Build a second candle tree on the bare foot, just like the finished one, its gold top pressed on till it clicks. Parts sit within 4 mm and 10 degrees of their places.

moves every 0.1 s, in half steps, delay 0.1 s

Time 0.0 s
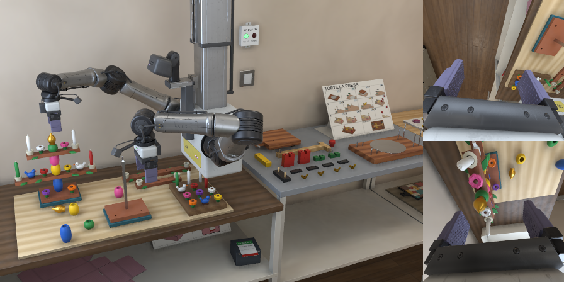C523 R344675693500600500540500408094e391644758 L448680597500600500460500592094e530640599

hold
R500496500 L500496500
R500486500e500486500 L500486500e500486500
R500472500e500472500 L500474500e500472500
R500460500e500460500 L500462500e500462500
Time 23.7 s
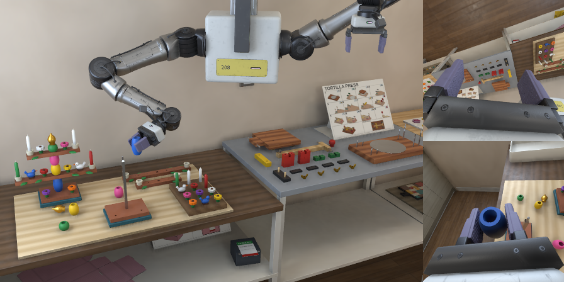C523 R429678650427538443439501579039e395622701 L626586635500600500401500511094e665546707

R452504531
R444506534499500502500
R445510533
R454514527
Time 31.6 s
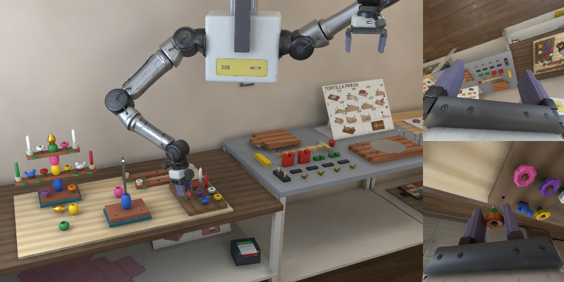C523 R473738670514599490561500580032e406657716 L626586635500600500401500511094e665546707

R434488483500560500500
R434492483500560500500
R436496484500560500500
R436502484499560502500
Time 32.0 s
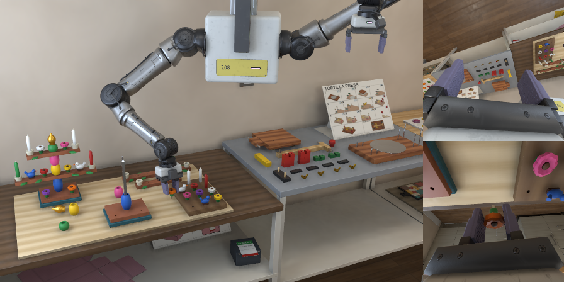C523 R459735667508599485589500546032e401653722 L626586635500600500401500511094e665546707

R434504483499560502500
R433508484500562500500
R435512485500560500500
R436518487500558500500
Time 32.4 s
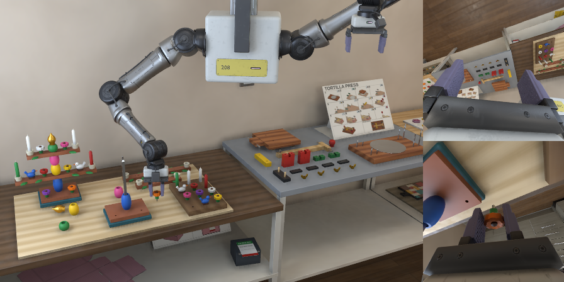C523 R445737663500599483600500502032e399652726 L626586635500600500401500511094e665546707

R439518486500556500500
R450516488500548500500
R464512491499534502500e501500498
R481506495499518502500
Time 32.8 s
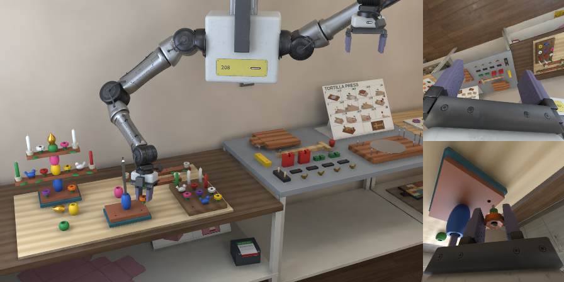C523 R433740661494599484594500465032e399653728 L626586635500600500401500511094e665546707

hold
R500500500
hold
hold
R500504500
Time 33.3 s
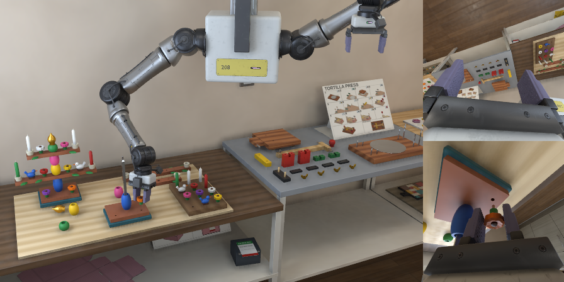C523 R432741660493598484592500460032e399653728 L626587635500600500401500511094e665546707

R500510500501498498500
R499512502
R497512500
R499512502500498500500
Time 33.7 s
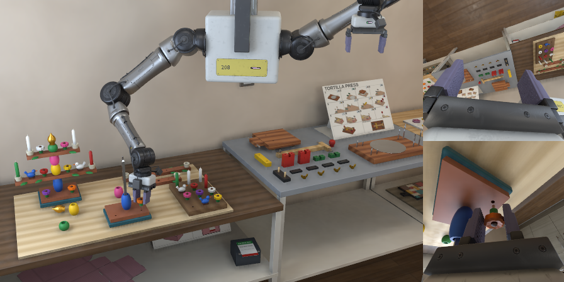C523 R432743660494599484592500461032e400654728 L626586635500600500401500511094e665546707

R500512500
R500510500
R500510500
R500512500
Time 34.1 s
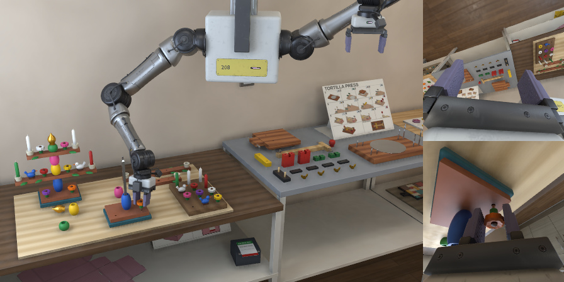C523 R431745660494599484592500462032e401655728 L626586635500600500401500511094e665546707

R500512500
R500512500502500501515
R500510500
R500506500500500500500
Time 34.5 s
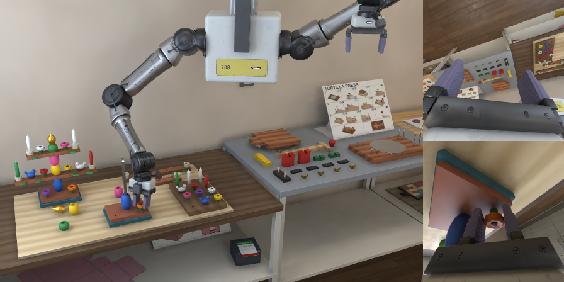C523 R431748660493599485592500462032e402656727 L626587635500600500401500511094e665546707

hold
hold
R500502500
hold
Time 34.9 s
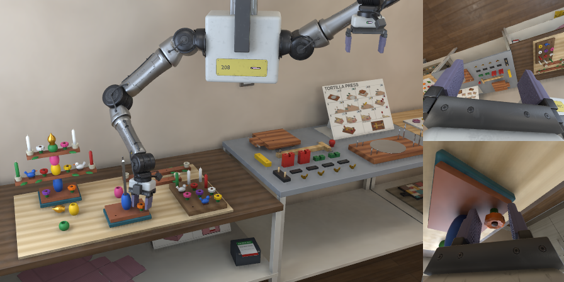C523 R431748660494599485592500462047e402657727 L626586635500600500401500511094e665546707

hold
hold
R505484504500498500500
R511468509500496500500
R528458520500490500500
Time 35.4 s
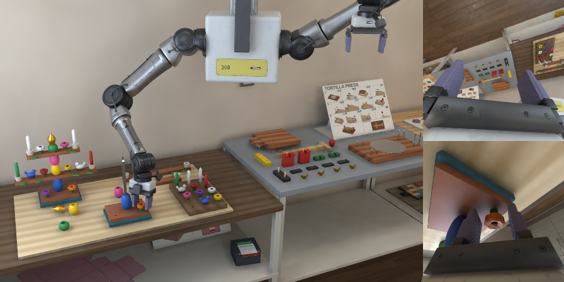C523 R432747661494599485593500462048e402656727 L626586635500600500401500511094e665546707

R550458530500480500500
R576466543500470500500
R594476553500464500500
R604486559500460500500
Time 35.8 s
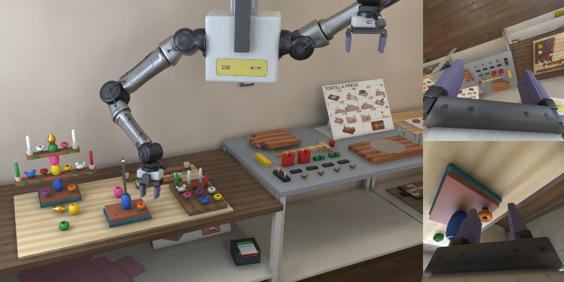C523 R442739667496599484597500475048e399653730 L626587635500600500401500511094e665546707

R607494561500458500500
R606502560501456498500e524530496
R606510560500456500500e530536491
R603516558500460500500
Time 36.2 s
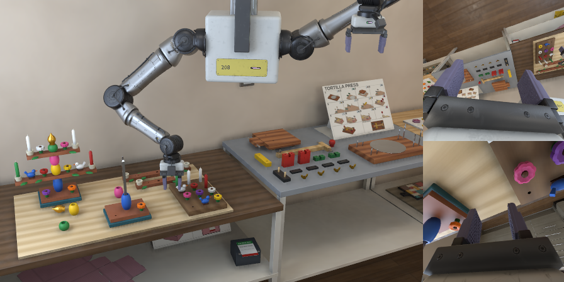C523 R464737680501599483600500506048e403658731 L626587635500600500401500511094e665546707

R598520557500462500500
R580520547500468500500
R559518535501476498500
R532510518501488498500
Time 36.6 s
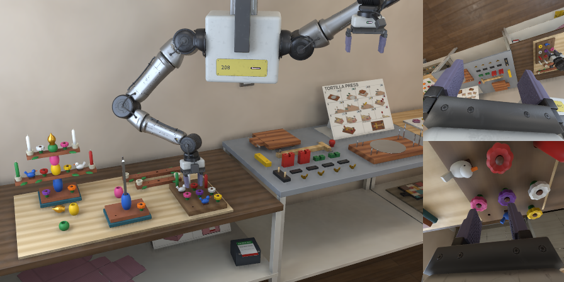C523 R484741692505599484594501533048e411668730 L626586635500600500401500511094e665546707

hold
hold
R498500499500500500500
R498502499
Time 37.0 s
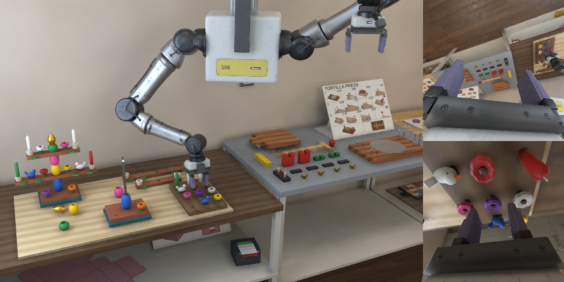C523 R488742694507599484592500539048e414670730 L626586635500600500401500511094e665546707

R498512499
R498522499
R500528500
R500532500
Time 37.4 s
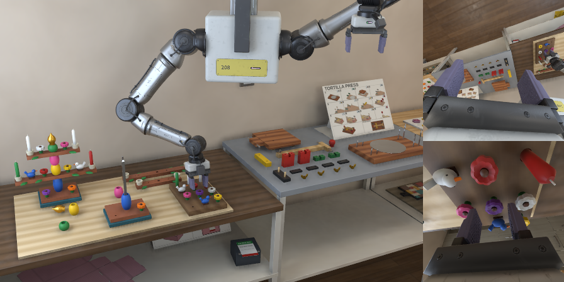C523 R488745694506599484592500539048e414670730 L626587635500600500401500511094e665546707

R500530500
R500524500498500499482
R500514500
R500506500
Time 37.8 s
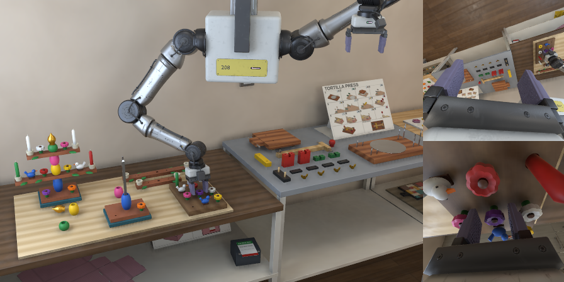C523 R488751694507598484592500539048e416672731 L626586635500600500401500511094e665546707

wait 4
R500500500500500500496
hold
hold
R500488500
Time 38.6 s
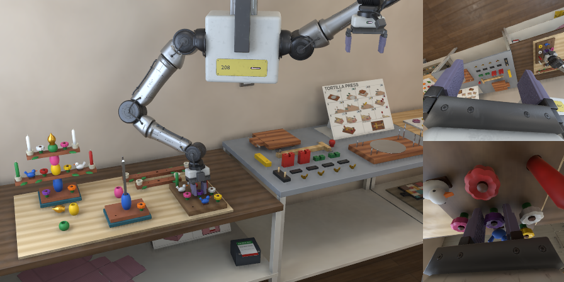C523 R488752694507598484592500539033e417672731 L626586635500600500401500511094e665546707

R500472500
R498458499e484486492
R497452495
R484454469500498500500
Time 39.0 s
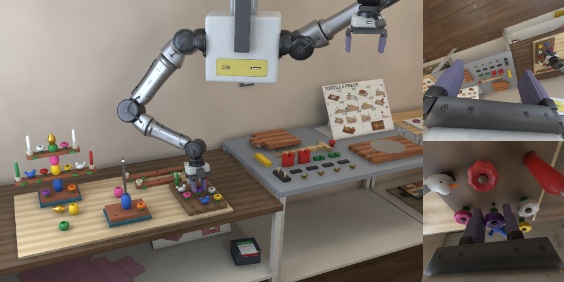C523 R488746694507598484592500539033e415671730 L626587635500600500401500511094e665546707

R471460438502496501500
R460468410500494500500
R453474402500492500500
R443478405500488500500
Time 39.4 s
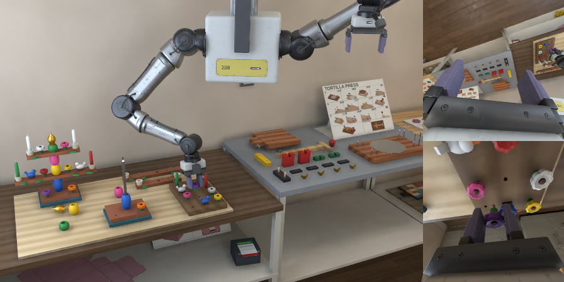C523 R483738682507598484591500541033e410665724 L626586635500600500401500511094e665546707

R436480407502480501500
R426482414503472503500e474448456
R418484420503464503500
R411484425503460503500
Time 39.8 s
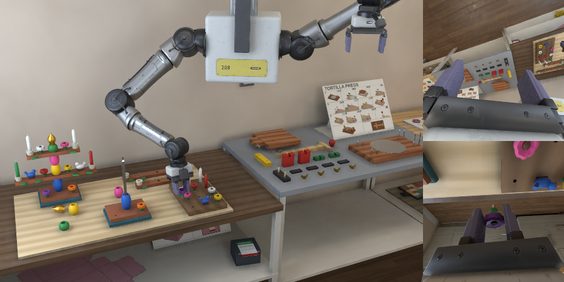C523 R469733663508599487584500554033e406656715 L626586635500600500401500511094e665546707

R409486428505458504500
R410486427503456505500
R410486427502456504500
R410486430502456504500
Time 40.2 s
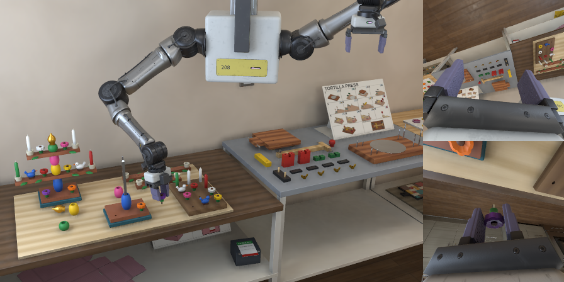C523 R450730647509599492564500576033e402647708 L626587635500600500401500511094e665546707

R409486434502458504500
R414494451502466504500
R416508476499474502500
R422524514497484497500
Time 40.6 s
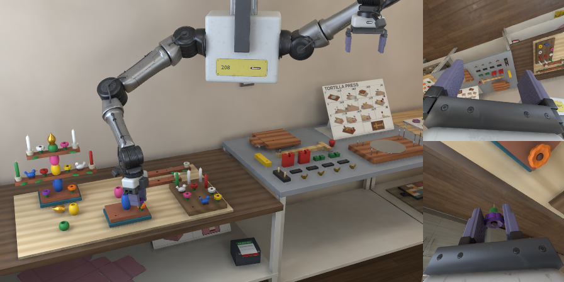C523 R431728633509600497540500592033e403643702 L626586635500600500401500511094e665546707

R425536545497496495500
R429544566498504493500
R434546568496506492500
R446540560498506493500
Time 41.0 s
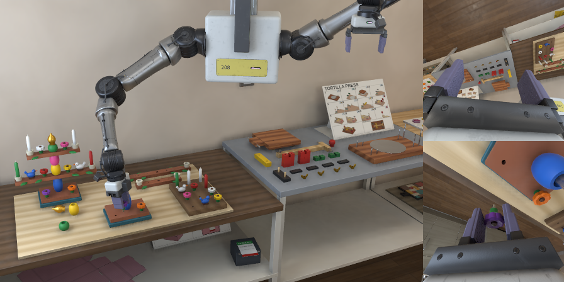C523 R415735640513599495535500594033e399643709 L626587635500600500401500511094e665546707

R459528544498504496500
R478516524500502497500
hold
hold
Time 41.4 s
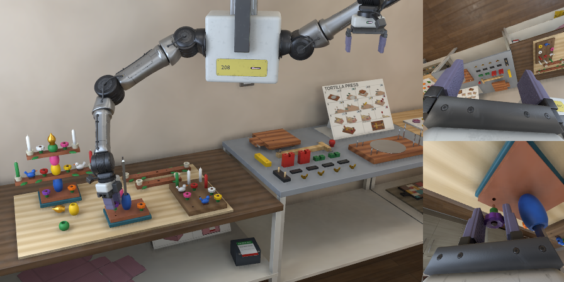C523 R406741650516598493538500593033e397644716 L626587635500600500401500511094e665546707

hold
hold
R501504498
R501508498499500502500
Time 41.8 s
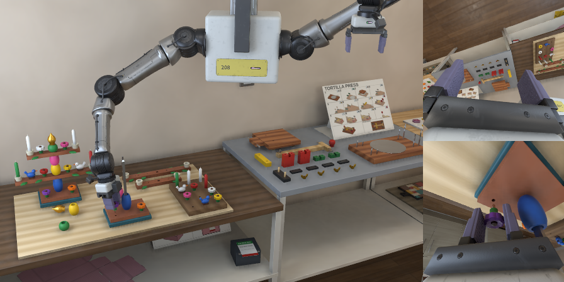C523 R406741650516598494538500593033e397644716 L626587635500600500401500511094e665546707

R503510500
R502510501
R500510500
R500510500e503502493
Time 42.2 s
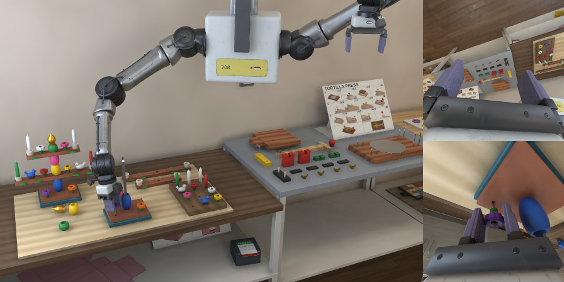C523 R407743650516599493538500593033e398645716 L626587635500600500401500511094e665546707

R500512500
R501512498
R500512500
R500512500
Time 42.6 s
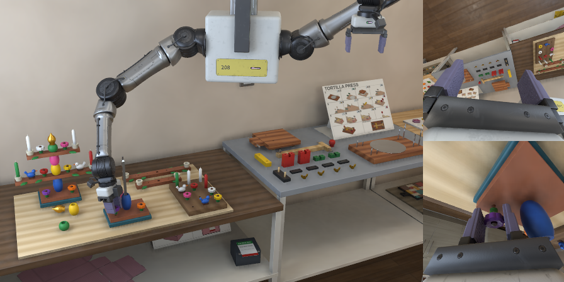C523 R407746650516598493538500593033e399646714 L626587635500600500401500511094e665546707

R498510499497500500514
R500508500
R500504500500500500500
hold
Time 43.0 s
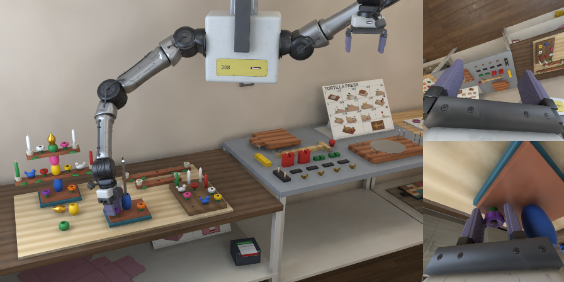C523 R406748650516598492538502593041e400648714 L626587635500600500401500511094e665546707

hold
hold
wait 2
R497484503500498500500
R491466508
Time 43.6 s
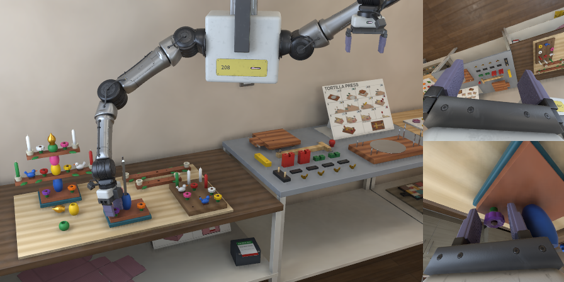C523 R407748649516598492538501593047e400648714 L626586635500600500401500511094e665546707

R477448522500494497500
R466442539498490496500
R458442561498482493500
R461450577498478490500
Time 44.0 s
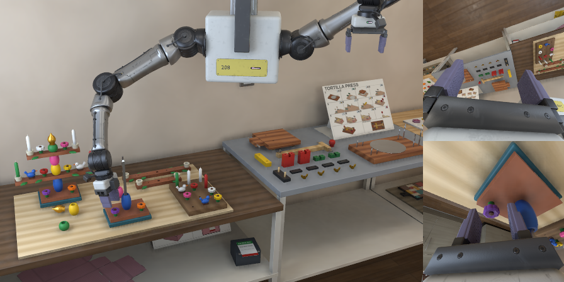C523 R402738654517598493534501594047e394640720 L626586635500600500401500511094e665546707

R478462590499474492500
R502476599499472494500
R527490607499468494500
R540498612501468496500
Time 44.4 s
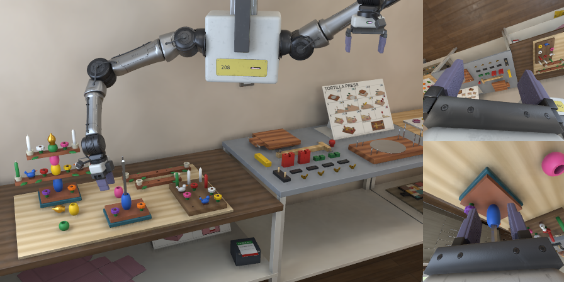C523 R398730672523597495516501599047e386629734 L626587635500600500401500511094e665546707

R546502615501468496500
R547504613501468496500
R544510613501470496500
R544518613502474494500
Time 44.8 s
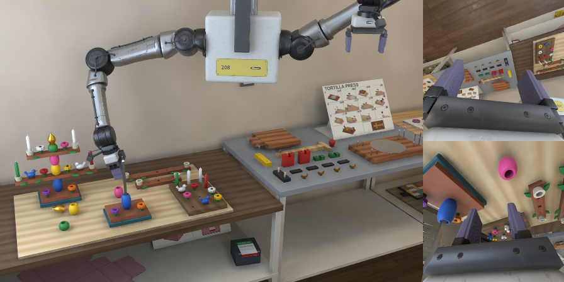C523 R407730696527596501492501600047e383620744 L626587635500600500401500511094e665546707

R543526612502478494500
R543532609501482493500
R541534611503484493500
R540536610503486493500
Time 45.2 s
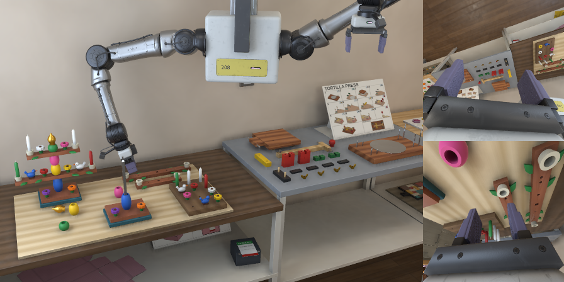C523 R416735720530595507475501597047e383618749 L626586635500600500401500511094e665546707

R541536605502486494500e505522507
R537534600502486494500e506526505
R530526581502488494500e506524505
R522520565503490497500
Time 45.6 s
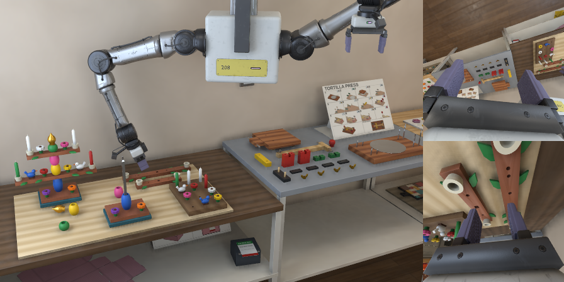C523 R424742743534593512465501594047e384622750 L626587635500600500401500511094e665546707

R512512536501494498500
hold
hold
hold
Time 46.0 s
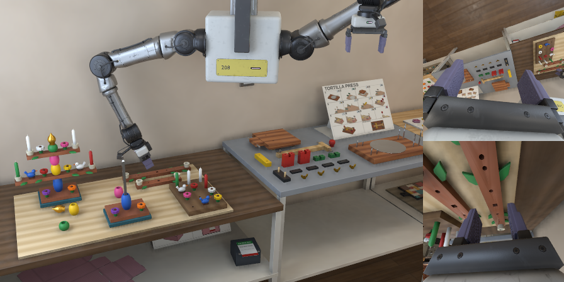C523 R427745752535593514461500592047e385625751 L626586635500600500401500511094e665546707

R500512500
R500528500
R503540500
R502542501502502501500
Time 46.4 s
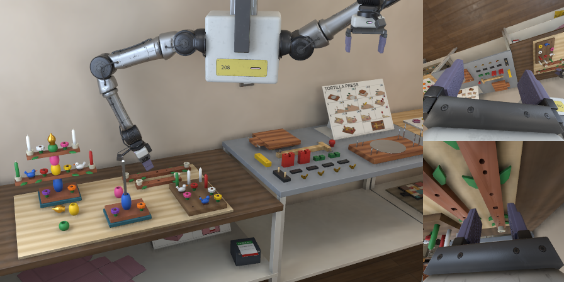C523 R427748752535593515461500592047e386628751 L626587635500600500401500511094e665546707

R500540500
R500532500500500500479
R498520499500500500500
R499510502
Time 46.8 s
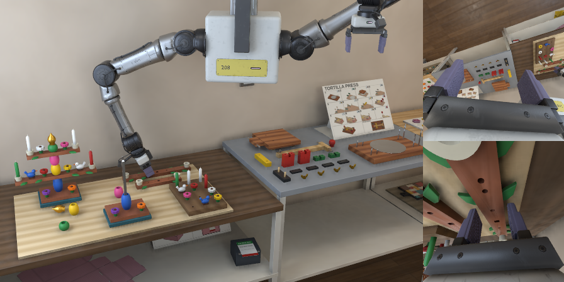C523 R428756752535593515461500592047e388635750 L626586635500600500401500511094e665546707

R499504502
hold
hold
hold
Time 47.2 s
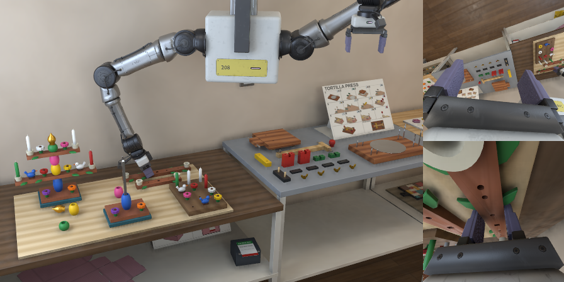C523 R427757752535593515461500592036e389636750 L626587635500600500401500511094e665546707

hold
R501486498
R501468493
R496446479
R495430462
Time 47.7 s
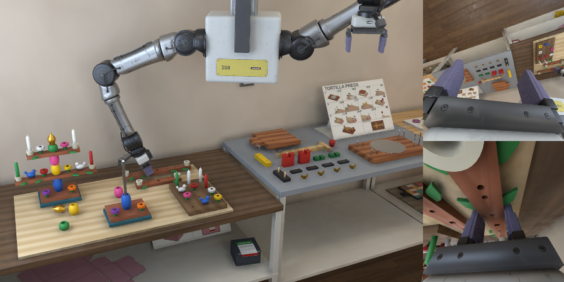C523 R427753751534593515461499592036e388634750 L626586635500600500401500511094e665546707

R493422442
R493420430
R492420421
R490420420
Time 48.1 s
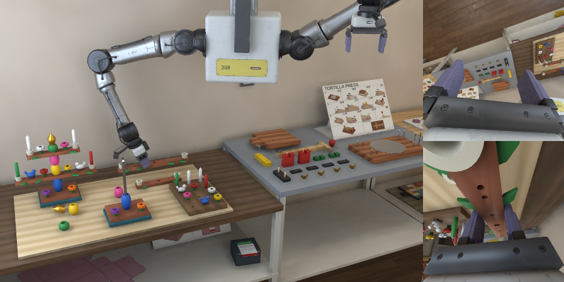C523 R426737738534593515461499592036e384621750 L626586635500600500401500511094e665546707

R489420419
R490420417
R490420414
R490422414
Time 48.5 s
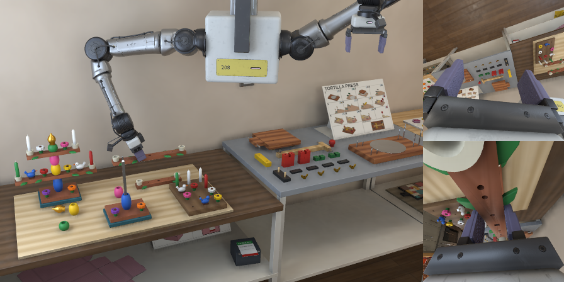C523 R423720721534593515461499592036e382610750 L626586635500600500401500511094e665546707

R488426413
R488428413
R487428412
R488428410498500499500
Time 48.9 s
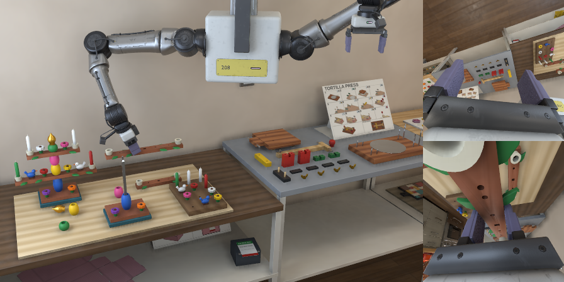C523 R421704702534593515461499592036e381605749 L626586635500600500401500511094e665546707

R489432409
R488436407
R486446403
R487458399
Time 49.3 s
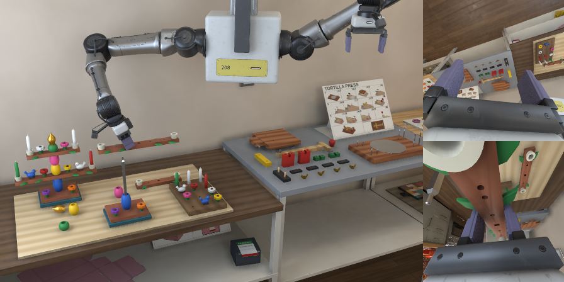C523 R418690683534593515461500592036e381607745 L626586635500600500401500511094e665546707

R489474393e510550434
R487484389e516552420
R487490389e521550417
R488492395e525544415
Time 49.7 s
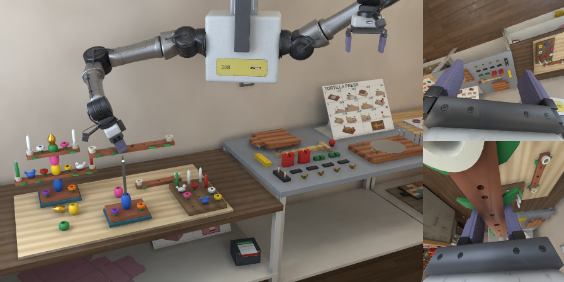C523 R416685660535593515461500592036e384617732 L626586635500600500401500511094e665546707

R489494412
R492496434
R495498465
hold
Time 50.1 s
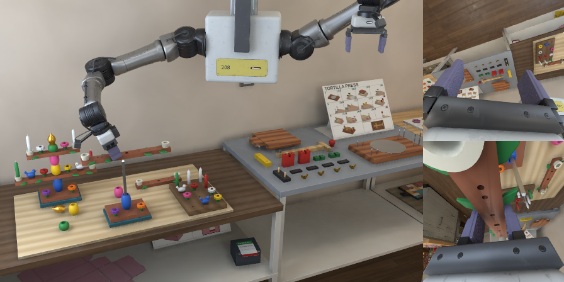C523 R414684643534593515461500592036e389625717 L626586635500600500401500511094e665546707

hold
hold
hold
hold
R492500516
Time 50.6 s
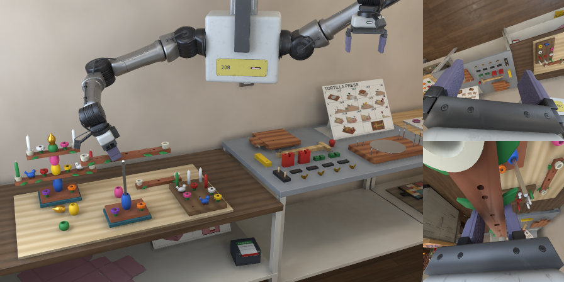C523 R414684643534593514461500592036e389625716 L626586635500600500401500511094e665546707

R483500533
R477502551
R473502558
R476506555503500497500
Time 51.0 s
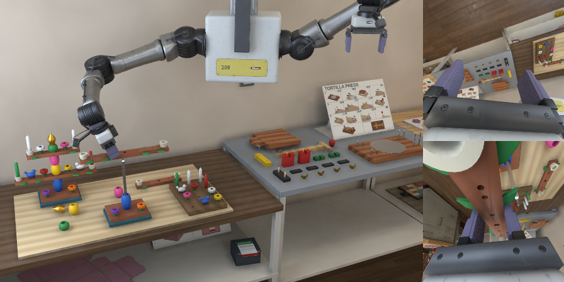C523 R411685649534593514461500592036e387623721 L626586635500600500401500511094e665546707

R479510545
R489518527
R494522513
R497524503
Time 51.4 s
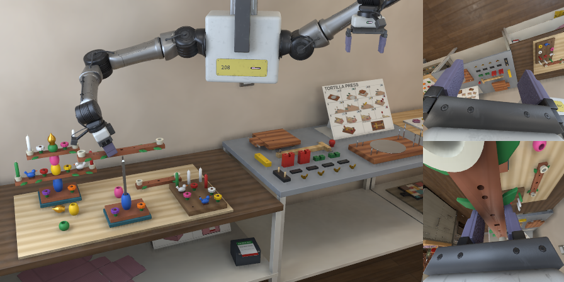C523 R407688658535592515461500592036e385620729 L626587635500600500401500511094e665546707

R499526502
R499530502
R500534500
R501544498
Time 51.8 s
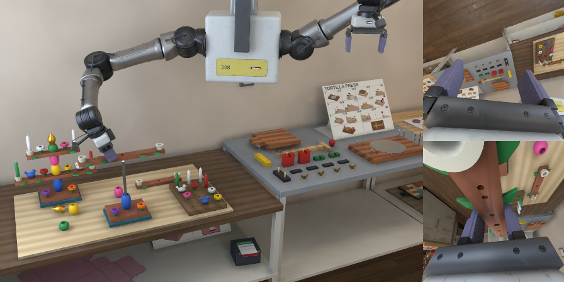C523 R406694659535592515461500592036e385622728 L626587635500600500401500511094e665546707

R500556500
R500566500
R498574499
R498578499e518536478
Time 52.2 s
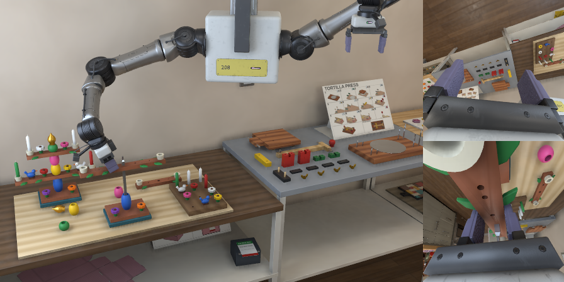C523 R407706659535592515461500592036e387628726 L626586635500600500401500511094e665546707

R500578500
R500570500
R500564500
R498550499
